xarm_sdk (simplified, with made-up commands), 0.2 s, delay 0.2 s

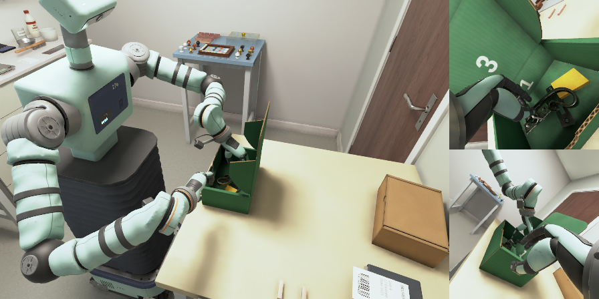R 463 -162 119, 8 49 -87, 23 84 49, 39, tips 12 15 105, 17 67 106, 3 66 105. L 521 10 68, 2 9 -100, -99 15 0, 12, tips 12 -25 105, 18 -49 106, 2 -51 105. Base. Camera 643 -631 677, -19 75 -63, 97 25 1
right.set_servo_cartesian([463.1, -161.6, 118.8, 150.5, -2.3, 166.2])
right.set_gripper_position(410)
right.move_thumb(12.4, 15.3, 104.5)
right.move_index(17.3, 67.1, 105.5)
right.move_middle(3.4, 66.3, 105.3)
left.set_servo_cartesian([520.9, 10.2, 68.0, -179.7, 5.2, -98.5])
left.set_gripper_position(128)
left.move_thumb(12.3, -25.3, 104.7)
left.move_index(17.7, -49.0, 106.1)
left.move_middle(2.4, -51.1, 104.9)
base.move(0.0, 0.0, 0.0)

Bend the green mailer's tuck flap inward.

right.set_servo_cartesian([477.9, -141.1, 86.7, 144.1, -0.1, 172.2])
right.set_gripper_position(207)
right.move_thumb(13.4, 29.5, 101.5)
right.move_index(17.3, 54.0, 103.5)
right.move_middle(3.4, 57.8, 104.3)
left.set_servo_cartesian([494.2, 24.0, 166.8, -177.6, 1.4, -96.4])
left.set_gripper_position(267)
left.move_thumb(12.3, -20.3, 103.7)
left.move_index(17.7, -58.4, 105.5)
left.move_middle(3.4, -58.1, 104.9)
base.move(-0.1, -0.1, 0.0)
